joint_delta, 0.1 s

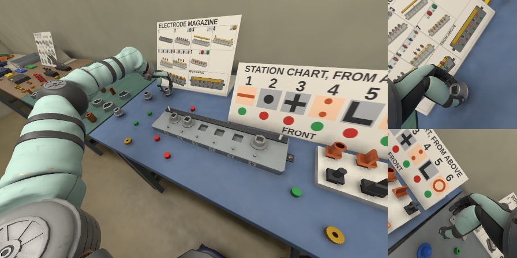R joints 104 99 -72 112 111 -72 50, 564 -320 136, 0 0 -100, 98 21 0, 42, tips 13 12 104, 18 66 105, 3 66 106. L joints 98 81 -90 51 143 -59 -17, 678 513 36, 0 0 -100, -97 26 0, 31, tips 13 -17 105, 18 -61 106, 3 -60 106. Torso joints 111. Base. Head 30 32. Camera 236 46 387, 53 43 -73, 48 -86 -16

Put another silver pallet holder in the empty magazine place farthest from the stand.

Rt500500500i500500500m500500500 L496499501500500504497481t500496500i500506500m500506500
